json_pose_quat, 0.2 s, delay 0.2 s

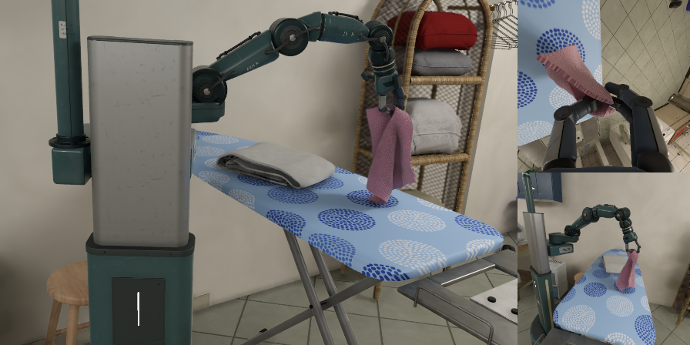R 227 -634 1150, 22 -38 -90, 48 -76 44, 0, tips 0 -5 118, 10 8 122, -10 6 121. Camera -1167 -163 1385, 95 -8 -29, -6 -100 6
{"arm": {"position": [0.227, -0.634, 1.150], "rotation": [0.221, 0.936, 0.268, 0.056], "gripper": 0.000, "thumb": [0.000, -0.005, 0.118], "index": [0.010, 0.008, 0.122], "middle": [-0.010, 0.006, 0.121]}}

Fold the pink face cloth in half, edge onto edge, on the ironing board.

{"arm": {"position": [0.230, -0.636, 1.106], "rotation": [0.247, 0.929, 0.265, 0.072], "thumb": [0.000, 0.016, 0.105], "index": [0.010, -0.014, 0.110], "middle": [-0.010, -0.012, 0.111]}}
